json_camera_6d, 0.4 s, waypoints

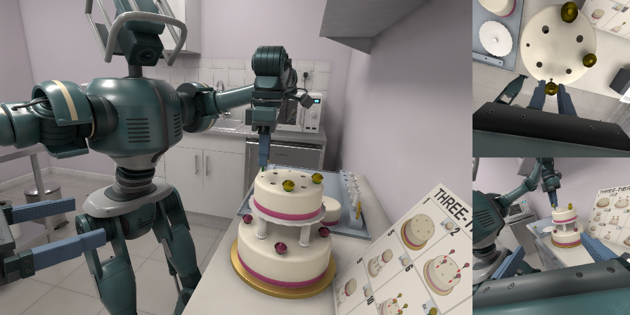R -218 87 359, 68 -11 72, 72 23 -65, 110. L 64 3 596, -3 95 30, -22 29 -93, 24. Base. Camera 438, 4 -95 -30
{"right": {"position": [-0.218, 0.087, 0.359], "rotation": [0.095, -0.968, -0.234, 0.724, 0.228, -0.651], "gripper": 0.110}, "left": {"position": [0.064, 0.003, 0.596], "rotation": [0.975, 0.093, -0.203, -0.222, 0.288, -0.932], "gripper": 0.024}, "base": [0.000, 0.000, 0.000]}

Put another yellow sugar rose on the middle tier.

{"right": {"position": [-0.218, 0.087, 0.359], "rotation": [0.094, -0.968, -0.235, 0.724, 0.228, -0.651], "gripper": 0.110}, "left": {"position": [0.063, 0.010, 0.599], "rotation": [0.975, 0.093, -0.204, -0.222, 0.286, -0.932], "gripper": 0.017}, "base": [0.000, 0.000, 0.000]}
